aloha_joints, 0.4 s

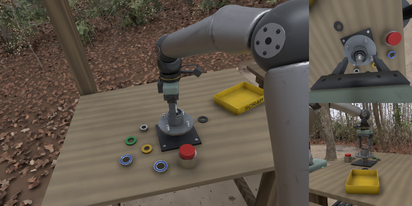R joints 11 26 30 88 -13 69 -55, 567 100 127, 0 0 -100, -97 24 0, 78. Torso joints 403. Base. Camera -8 187 539, 84 -3 -54, -12 -98 -13
[0.189, 0.453, 0.519, 1.533, -0.232, 1.212, -0.965, 0.71, 0.403, 0.000, 0.000, 0.000]

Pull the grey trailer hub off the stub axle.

[0.185, 0.492, 0.501, 1.602, -0.257, 1.108, -0.953, 0.71, 0.403, 0.000, 0.000, 0.000]
